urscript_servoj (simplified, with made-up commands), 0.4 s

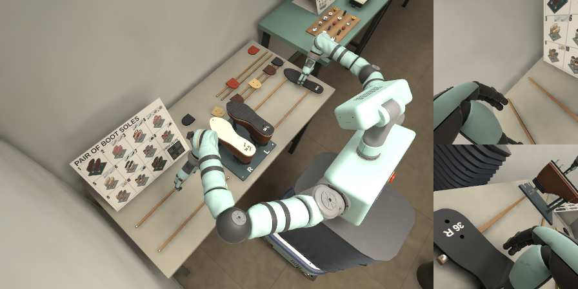R joints 44 67 -20 63 146 -118 -57, 504 -445 28, 0 0 -100, -8 100 0, 66, tips 12 0 104, 18 79 106, 3 78 105. L joints 122 88 -106 106 125 -127 173, 509 420 215, 3 0 -100, 0 -100 0, 67, tips 13 0 105, 17 -79 105, 4 -79 106. Torso joints 158. Base. Camera 178 613 1158, 32 -35 -88, -74 -67 -1
right: servoj([0.7734, 1.1764, -0.3524, 1.1016, 2.5435, -2.0544, -1.0025])
right: rq_move(47)
right: set_thumb([0.012, 0.000, 0.104])
right: set_index([0.018, 0.079, 0.106])
right: set_middle([0.003, 0.078, 0.105])
left: servoj([2.1327, 1.5295, -1.8500, 1.8497, 2.1738, -2.2085, 3.0123])
left: rq_move(43)
left: set_thumb([0.013, 0.000, 0.105])
left: set_index([0.017, -0.079, 0.105])
left: set_middle([0.004, -0.079, 0.106])
set_torso([0.158])
set_base([0.000, 0.000, 0.0000])

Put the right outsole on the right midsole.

right: servoj([0.7654, 1.1569, -0.3502, 1.0875, 2.5171, -2.0401, -1.0269])
right: set_thumb([0.013, -0.001, 0.104])
right: set_index([0.018, 0.078, 0.106])
left: rq_move(44)
left: set_index([0.017, -0.080, 0.105])
set_base([0.000, 0.000, 0.0001])
